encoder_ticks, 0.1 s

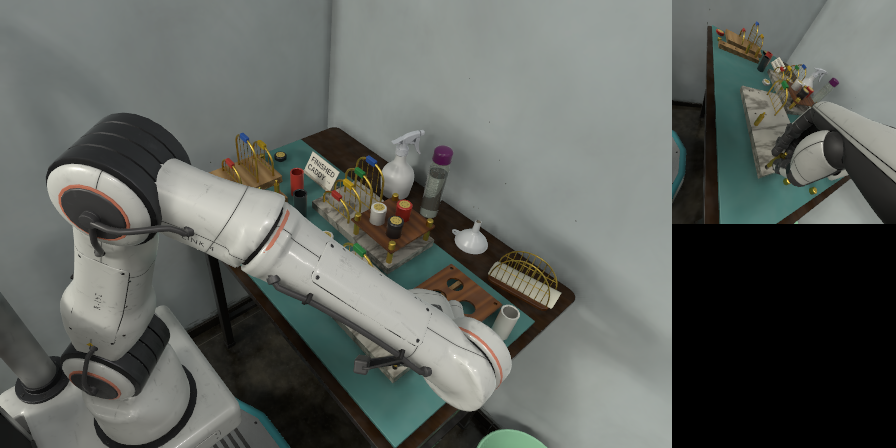R joints 53 12 112 20 86 -145, 439 -244 101, 6 8 -99, 68 73 11, 1, tips 21 53 176, 35 76 178, 9 76 178, -14 61 80, -31 59 72. Torso joints 362. Base. Camera 44 -465 808, 51 52 -69, 75 -66 5
2647,2182,3320,2272,3028,398,1,21,53,176,35,76,178,9,76,178,-14,61,80,-31,59,72,362,0,0,2048

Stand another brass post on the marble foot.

2647,2182,3320,2272,3028,398,0,23,62,174,33,69,176,9,72,176,-15,61,80,-30,59,73,362,0,0,2048
